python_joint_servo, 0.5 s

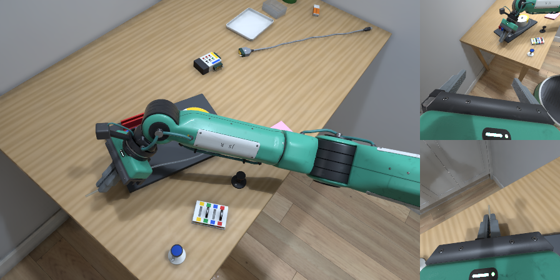R joints 53 4 -46 64 -118 65 -37, 738 92 50, 22 66 -72, 95 -31 1, 3. L joints 13 58 17 119 88 -82 138, 533 404 279, 58 -51 -63, -80 -48 -36, 110. Torso joints 613. Camera 387 200 705, 34 -46 -82, -73 -68 8
right.servo_j([0.917, 0.076, -0.798, 1.125, -2.052, 1.130, -0.639])
right.gripper.move(0.003)
left.servo_j([0.228, 1.017, 0.299, 2.078, 1.532, -1.427, 2.400])
left.gripper.move(0.110)
torso.move(0.613)

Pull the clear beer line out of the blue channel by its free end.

right.servo_j([0.886, 0.063, -0.801, 1.086, -2.061, 1.088, -0.678])
right.gripper.move(0.000)
